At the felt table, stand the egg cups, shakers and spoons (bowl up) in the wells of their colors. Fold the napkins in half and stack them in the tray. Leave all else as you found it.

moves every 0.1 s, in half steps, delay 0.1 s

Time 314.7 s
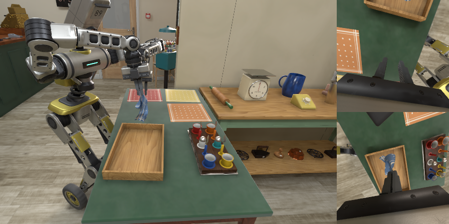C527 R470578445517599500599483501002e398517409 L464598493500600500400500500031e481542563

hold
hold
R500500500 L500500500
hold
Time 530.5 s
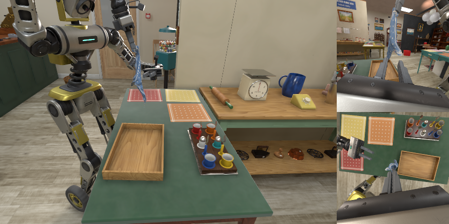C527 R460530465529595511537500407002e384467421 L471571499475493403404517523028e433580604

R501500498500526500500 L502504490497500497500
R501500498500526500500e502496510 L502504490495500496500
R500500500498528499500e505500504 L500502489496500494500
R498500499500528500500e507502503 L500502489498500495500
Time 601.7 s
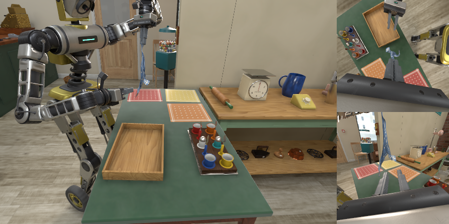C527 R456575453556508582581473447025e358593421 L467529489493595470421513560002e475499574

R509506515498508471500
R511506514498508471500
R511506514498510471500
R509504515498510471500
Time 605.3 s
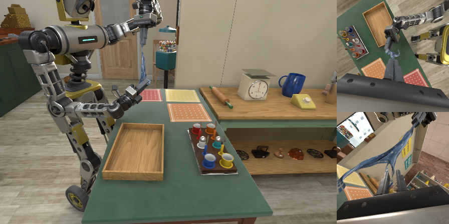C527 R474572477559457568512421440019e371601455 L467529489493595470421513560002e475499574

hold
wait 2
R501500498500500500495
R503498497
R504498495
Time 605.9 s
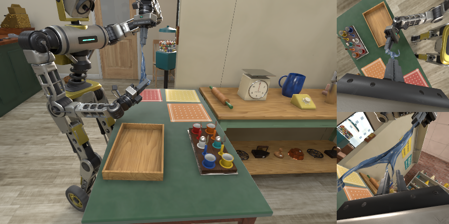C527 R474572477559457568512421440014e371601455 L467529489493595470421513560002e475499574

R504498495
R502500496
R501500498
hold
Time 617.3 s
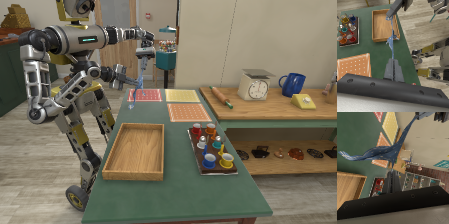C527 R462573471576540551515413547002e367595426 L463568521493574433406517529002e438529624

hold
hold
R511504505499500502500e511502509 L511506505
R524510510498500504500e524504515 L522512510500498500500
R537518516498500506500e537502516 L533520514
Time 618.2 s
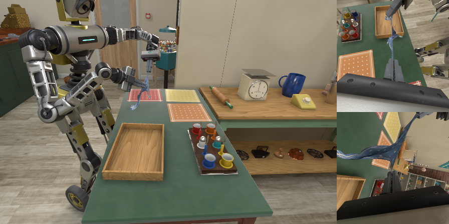C527 R472578475574546550520415548002e376596430 L472573525493574433405516528002e439529624

R550524521496502509500 L546528520
R550526521495502511500 L545530522500496500500
R543526521495502511500 L538530523499496502500
R517526521494500513500e526494520 L513530521498496504500
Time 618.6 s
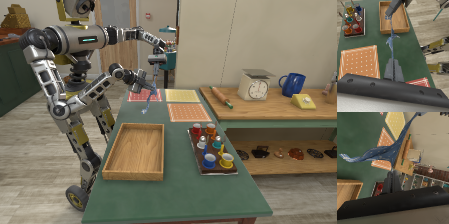C527 R483583480571553547527418551002e387593434 L482580530494574433405515526002e441529623

R489522515492500514500e509500515 L482530516498496504500
R464516508493502512500 L457522508497496503500
R449512502494502508500e490502498 L445516500497496503500e463506515
R443512497496500509500e468510493 L443514497e463508515
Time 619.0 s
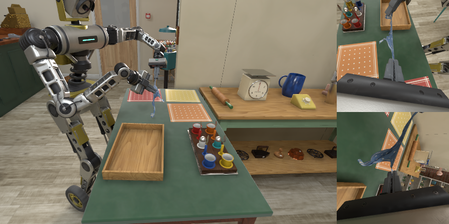C527 R482588484566561544535423554002e389593437 L480586533494573432404513523002e438529624

R443514497496500509500 L443514497499498502500
R444516498498502510500 L443518497498498504500
R444518498498504510500 L442522499498496504500
R447522497499504508500 L444526498498496504500
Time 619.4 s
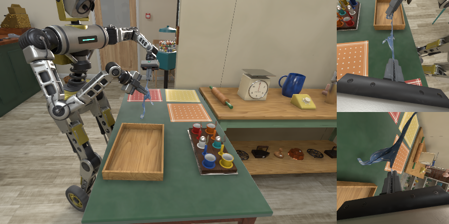C527 R470591483562566542540427556002e382595435 L467589533494572431403512521002e431529627

R447528497498502510500e457512499 L447530497
R451532496498502510500 L451534496499496502500
R456536496498504510500 L455538498500494504500
R458540497500504511500 L457540499502494505500
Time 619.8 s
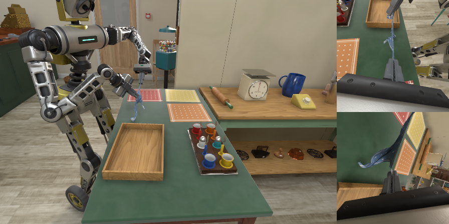C527 R459596482559571539546431556002e373598434 L456595532494571430402510518002e426528628

R461542499500502509500 L460542498503494503500
R466538498499502508500 L466540498501494503500
R473532497499502508500 L472534499501496503500
R479526498499502506500 L478526499502496501500
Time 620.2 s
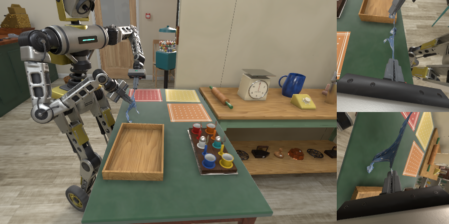C527 R450605482555575538552434555002e363599433 L447604531496572430401507514002e429527627

R486518498e480502506 L485520500
R492510499e488502508 L492510499
Re498500504 L498502499501500503500
L500500500
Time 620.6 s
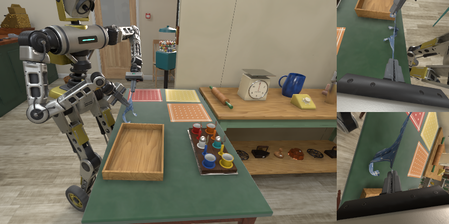C527 R447609481553576537554436555002e359599434 L444609531497572431401507512002e432528627

hold
hold
hold
hold
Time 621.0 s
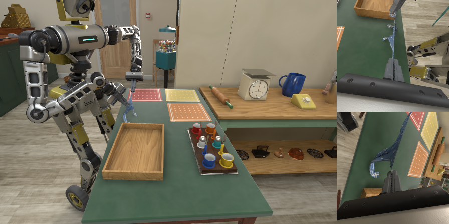C527 R447609481553576537554436555002e359599433 L444609531496572431401506512002e432528627

R502498501 L502498501
R507492503500502500500 L507492503500498500500e494492499
R515484506502504501500 L513486506500496500500e488486503
R522476510 L520478509500496500500
R528470510504504500500 L526474511499496502500
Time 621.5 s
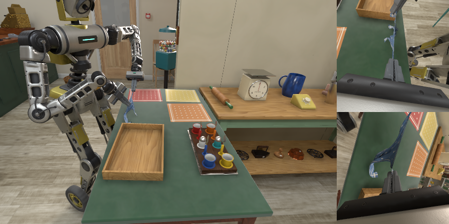C527 R449607482554576537554435554002e361599435 L445607532497572431401506511002e431526627

R536472511505504498500 L535474511
R543480508503502497500 L542482509500498500500
R548488505502502496500 L546488505
R549494504502502496500 L549494504
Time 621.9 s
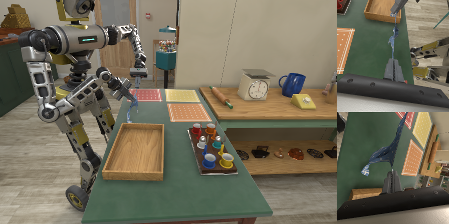C527 R455602484555574538555434551002e370599437 L451602534497572431401505509002e427525628

R549498504503500497500e534496512 L549496504
R549498504e533496514 L549496504
R549498504502500496500 L549498504503498499500
R544502504 L548504505
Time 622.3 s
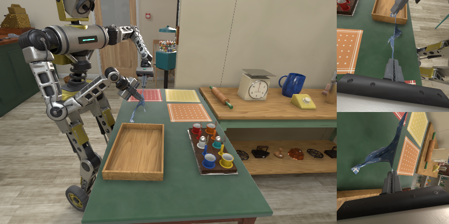C527 R467601485557572539554431549002e378598439 L463601535497572431401505509002e431527627

R533516504 L535518504
R519532502 L521532502502500501500
R496538498499500502500 L496538500504500500500
R476536496498500504500 L475534498
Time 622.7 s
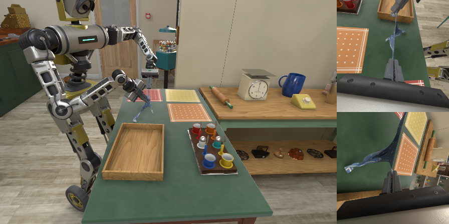C527 R474604486558572539553431549002e382597440 L470604535498573432401505509002e436528625

R460526496498500504500e462512501 L460526496
R455520498498500504500 L458522497
R453520497498502504500 L455520498
R456520496496502505500 L455520498
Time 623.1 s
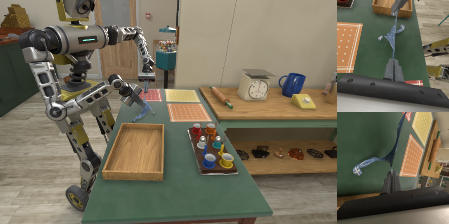C527 R467610485556573539554432550002e375599440 L463610535498574433401506509002e437529625

R456522496 L456522496
R458524497498498504500 L459524495
R458524497498500504500 L458524497
R458524497498500504500 L458524497
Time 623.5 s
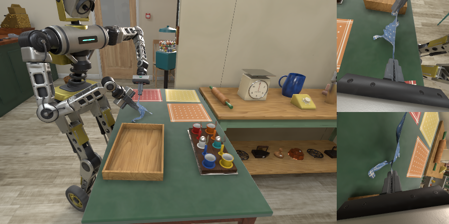C527 R457615484554575537556435551002e366600438 L454615534498574433401506509002e438529624

R462526497498500504500e461500500 L462526497502500501500
R468526497498500504500 L468526497
R473524497497500503500 L472524499502500501500
R475522498497500503500 L477522499
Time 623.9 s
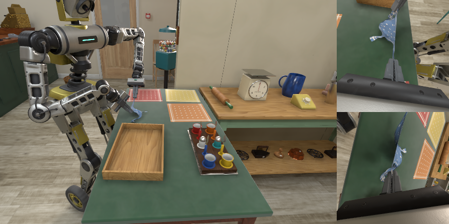C527 R449620484552577536558437552002e357600437 L446621533498575433401505509002e442531623

R477522499498500504500 L478522499503498499500
R477522499498500504500 L478522499504498500500
R477524499498500504500 L475524498
R478522499 L477524497
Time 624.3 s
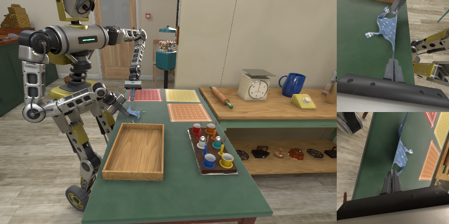C527 R444625483551579535559439553002e352599436 L441625533498576435401505509002e446533620

R483518499499500502500 L484518497502500501500
R487512499 L490512498
R494506498
R498502499499500502500
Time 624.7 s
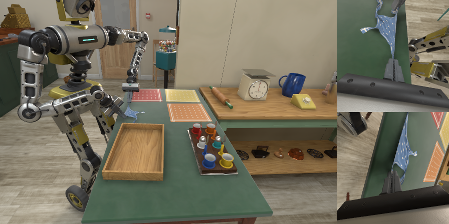C527 R440629483550580534559440553002e348598435 L437629532498576436401505509002e449536618

L500500500
hold
hold
hold
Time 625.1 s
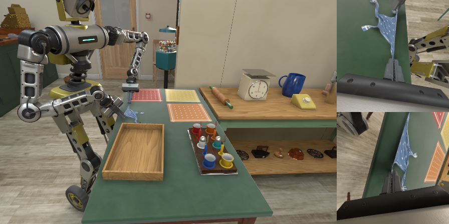C527 R440629483549580534560440554002e348598435 L437630532498577436401505509002e449537618

hold
hold
R500500500500500500510 L500500500500500500510
hold
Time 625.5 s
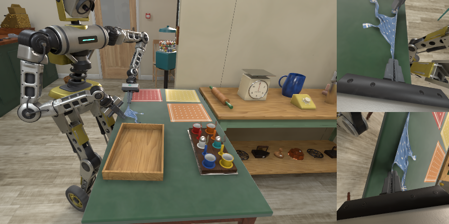C527 R440629483549580534560440554002e348598435 L437630532498577436401505509002e449537618

hold
hold
hold
hold
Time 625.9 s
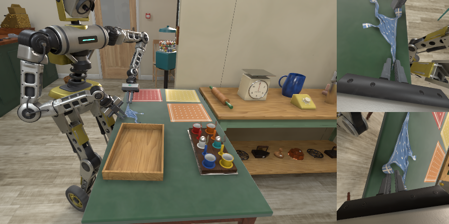C527 R440629483549580534560440554012e348598435 L437630532498577436401505509012e449537618

hold
R499496497500500500503 L499496502500500500503
R495490496500500500509 L499490506500500500509
R492484494 L501484513
R488480493500500500512 L502480516500500500503
R487476490 L503478514
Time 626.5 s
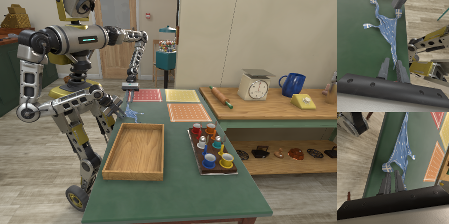C527 R439627482549580534560440554012e348598434 L437628534498577436401505509021e447534620

R488476488e491496496 L503476512
R492476488e496498500 L505474513e477472512
R492474488500500500504e497498492 L507474514500500500504
R492474488e499496487 L505474513
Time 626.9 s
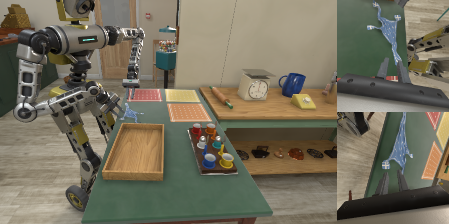C527 R437622480549580534560440554024e346597433 L438623537498576436401505509024e441529623

R492474488 L508474512
R493478491 L506478511
R492482492 L505482509
R494486493 L504486506
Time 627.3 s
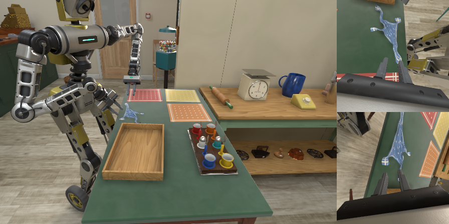C527 R435617477549580534560440554028e346596430 L439617540498577436400505509028e438522624

R498490495500500500503 L503490503501500498503
R499494497 L501494503
hold
hold
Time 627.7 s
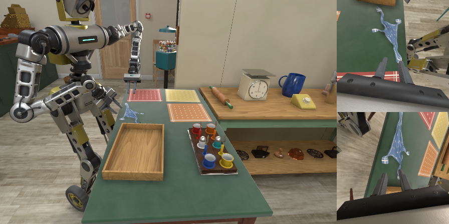C527 R434614476549580534560440554031e346596429 L439615540498577436401505509031e438519624

hold
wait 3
R501498503
R502496510504500500500
R503492519509498500500
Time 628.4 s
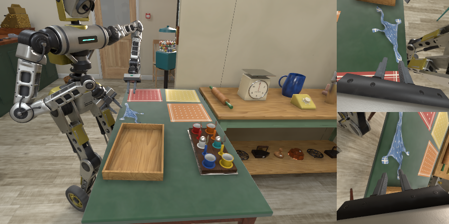C527 R434614477549580534560440553031e346596429 L439615541498577436401505509031e438519624

R504490526513496499500e507498494
R506486531518496499500e509496489
R506482537524496500500e511498490
R502476545528496501500e513500490
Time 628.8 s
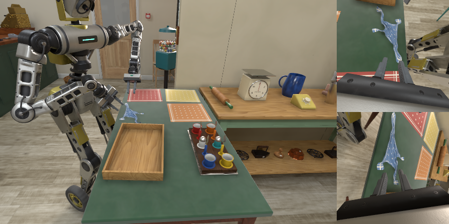C527 R435612483549575545558434548031e348596429 L439615541498577436401505509031e438519624

R503472549530494500500e516498489
R503466554534494502500e516496487
R502460555540496504500e519496486
R500452555544496508500e519496486
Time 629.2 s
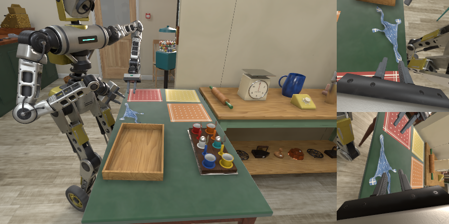C527 R436606492546565560557426535031e351596426 L439615541498577436401505509031e438519624

R498446554546496509500e522496485
R500440550549496513500e524494484
R500436546552496516500e525494483
R502428540555498519500e527492483
